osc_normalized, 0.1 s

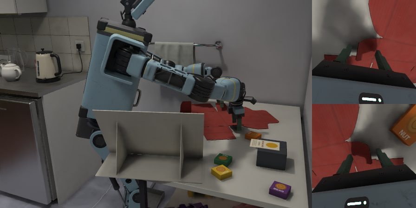R 596 -140 31, 13 12 -98, -7 -99 -13, 70. L 623 185 30, 10 -15 -98, -8 -99 15, 70. Base. Camera -4 -1497 641, 12 94 -32, 99 -14 -3

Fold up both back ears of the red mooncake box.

[0.000, 0.000, 0.000, 0.000, 0.000, 0.000, -0.28, 0.000, 0.000, 0.000, 0.000, 0.000, 0.000, -0.27, 0.000, 0.000, 0.000]
